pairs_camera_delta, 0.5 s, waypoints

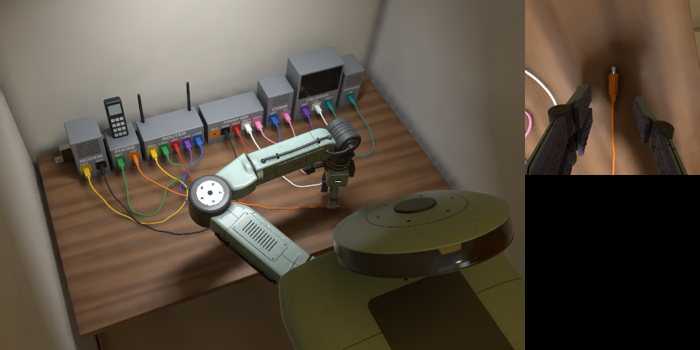R 186 55 1564, -2 60 80, 5 80 -60, 43. Base. Camera 2123, 6 -61 -79

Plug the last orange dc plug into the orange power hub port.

position x=-2 y=+27 z=+34 rotation rx=+0.0 ry=-0.3 rz=-0.4 grip=-24 | base forward=+0 left=+0 turn_left=+0.0
